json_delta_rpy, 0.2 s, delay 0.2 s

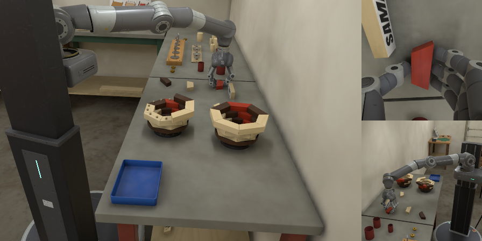R 661 -499 26, 5 1 -100, -15 99 0, 35, tips 0 -31 176, 30 27 178, 0 27 178, -30 28 178. Base. Camera -795 -729 610, 83 25 -49, 31 -95 3

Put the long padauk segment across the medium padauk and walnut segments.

{"arm": {"grip": 0.10, "thumb": {"thumb_x": 0.0, "thumb_y": -3.8, "thumb_z": 1.0}, "index": {"index_x": 0.0, "index_y": 2.3, "index_z": 0.2}, "middle": {"middle_x": 0.0, "middle_y": 3.5, "middle_z": -0.7}, "ring": {"ring_x": 0.0, "ring_y": 1.4, "ring_z": 0.1}}}
